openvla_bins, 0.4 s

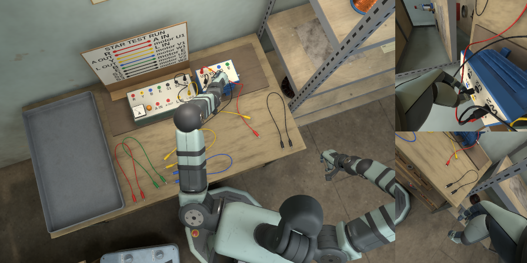R 530 141 1299, 8 54 84, -26 -80 54, 17, tips 13 19 104, 12 60 105, 6 36 62, -8 34 55. L 76 -236 1359, -38 -41 83, -84 53 -12, 0, tips 12 -32 105, 14 -51 106, 5 -38 52, -8 -36 46. Base. Camera 2268, 0 -24 -97

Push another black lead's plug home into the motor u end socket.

128 128 128 128 128 128 54 128 128 128 128 128 128 128 128 128 128 128 128 129 131 127 128 128 128 0 128 128 128 128 128 128 128 128 128 128 128 128 128 128 128
